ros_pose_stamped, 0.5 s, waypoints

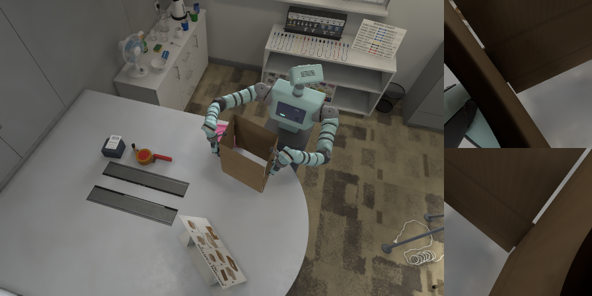R 522 -259 1313, -54 33 -77, 82 0 -58, 46, tips 7 -1 103, 13 78 106, 5 37 63. L 506 44 1320, -53 -35 -77, -82 -2 57, 44, tips 15 0 104, 12 -78 105, 5 -36 63. Base. Camera 1390 224 2758, -50 -28 -82, -47 88 -2
right_pose: {position: {x: 0.5223, y: -0.2587, z: 1.3132}, orientation: {x: -0.699, y: -0.630, z: 0.097, w: 0.324}}
right_gripper: {position: 0.0455}
right_thumb: {thumb_x: 0.0071, thumb_y: -0.0007, thumb_z: 0.1033}
right_index: {index_x: 0.0128, index_y: 0.0780, index_z: 0.1060}
right_middle: {middle_x: 0.0049, middle_y: 0.0367, middle_z: 0.0626}
left_pose: {position: {x: 0.5055, y: 0.0444, z: 1.3204}, orientation: {x: 0.708, y: -0.620, z: -0.090, w: 0.326}}
left_gripper: {position: 0.0442}
left_thumb: {thumb_x: 0.0152, thumb_y: -0.0005, thumb_z: 0.1038}
left_index: {index_x: 0.0119, index_y: -0.0782, index_z: 0.1054}
left_middle: {middle_x: 0.0052, middle_y: -0.0364, middle_z: 0.0626}
base: {forward: 0.0000, left: 0.0000, turn_left: 0.000}

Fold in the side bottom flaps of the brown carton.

right_pose: {position: {x: 0.5323, y: -0.1798, z: 1.2659}, orientation: {x: -0.703, y: -0.623, z: 0.093, w: 0.330}}
right_gripper: {position: 0.0293}
right_thumb: {thumb_x: 0.0168, thumb_y: 0.0062, thumb_z: 0.1043}
right_index: {index_x: 0.0148, index_y: 0.0782, index_z: 0.1057}
right_middle: {middle_x: 0.0049, middle_y: 0.0367, middle_z: 0.0628}
left_pose: {position: {x: 0.4976, y: 0.1168, z: 1.2751}, orientation: {x: 0.698, y: -0.627, z: -0.095, w: 0.333}}
left_gripper: {position: 0.0410}
left_thumb: {thumb_x: 0.0162, thumb_y: -0.0015, thumb_z: 0.1048}
left_index: {index_x: 0.0167, index_y: -0.0737, index_z: 0.1062}
left_middle: {middle_x: 0.0052, middle_y: -0.0364, middle_z: 0.0627}
base: {forward: 0.0001, left: -0.0001, turn_left: 0.000}
